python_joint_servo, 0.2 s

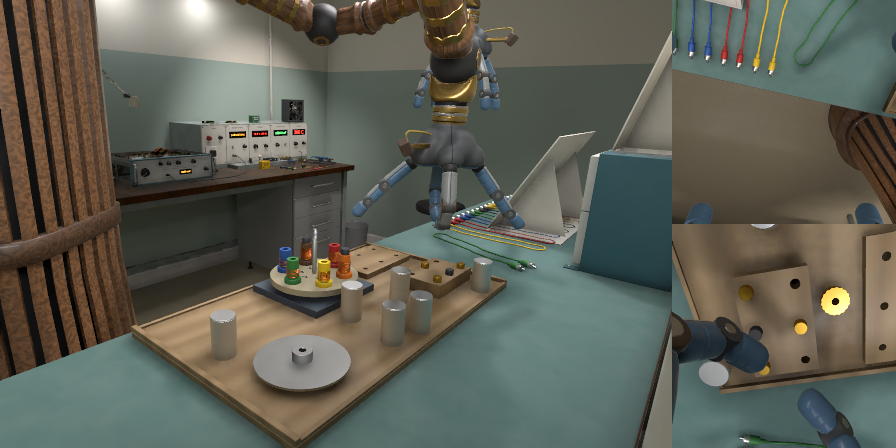R joints 21 84 -118 85 86 -62 -22, 689 -49 121, -1 0 -100, 1 100 0, 38, tips 0 -29 163, 146 0 157, 0 29 163, -140 0 163. L joints 45 72 -74 84 69 -103 145, 777 327 337, 0 0 -100, 37 -93 0, 195, tips 0 110 179, 110 0 179, 0 -110 179, -110 0 179. Torso joints 565. Camera 548 -838 330, -5 96 -26, 100 6 3
right.servo_j([0.365, 1.470, -2.067, 1.490, 1.505, -1.074, -0.390])
right.gripper.move(0.038)
right.move_thumb(0.000, -0.029, 0.163)
right.move_index(0.146, 0.000, 0.157)
right.move_middle(0.000, 0.029, 0.163)
right.move_ring(-0.140, 0.000, 0.163)
left.servo_j([0.788, 1.250, -1.284, 1.461, 1.207, -1.802, 2.533])
left.gripper.move(0.195)
left.move_thumb(0.000, 0.110, 0.179)
left.move_index(0.110, 0.000, 0.179)
left.move_middle(0.000, -0.110, 0.179)
left.move_ring(-0.110, 0.000, 0.179)
torso.move(0.565)

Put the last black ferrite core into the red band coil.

right.servo_j([0.360, 1.420, -2.082, 1.399, 1.491, -1.043, -0.467])
right.gripper.move(0.037)
right.move_middle(0.000, 0.028, 0.163)
right.move_ring(-0.143, 0.000, 0.160)
left.servo_j([0.788, 1.249, -1.284, 1.461, 1.207, -1.802, 2.533])
